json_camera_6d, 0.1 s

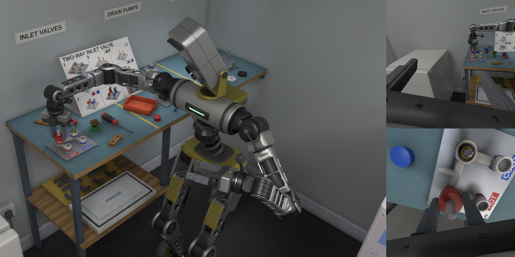R -580 31 1808, -8 82 57, 98 17 -11, 38. L 13 132 1316, -92 -23 32, 36 -18 91, 110. Base. Camera 1154, 8 -82 -57
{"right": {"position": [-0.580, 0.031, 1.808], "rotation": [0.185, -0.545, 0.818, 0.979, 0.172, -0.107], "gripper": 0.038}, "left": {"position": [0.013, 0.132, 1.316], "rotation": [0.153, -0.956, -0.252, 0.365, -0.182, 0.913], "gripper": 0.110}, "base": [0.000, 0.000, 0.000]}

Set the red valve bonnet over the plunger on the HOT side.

{"right": {"position": [-0.581, 0.032, 1.809], "rotation": [0.302, -0.519, 0.800, 0.950, 0.231, -0.209], "gripper": 0.028}, "left": {"position": [0.012, 0.132, 1.315], "rotation": [0.152, -0.956, -0.252, 0.365, -0.183, 0.913], "gripper": 0.110}, "base": [0.000, 0.000, 0.000]}
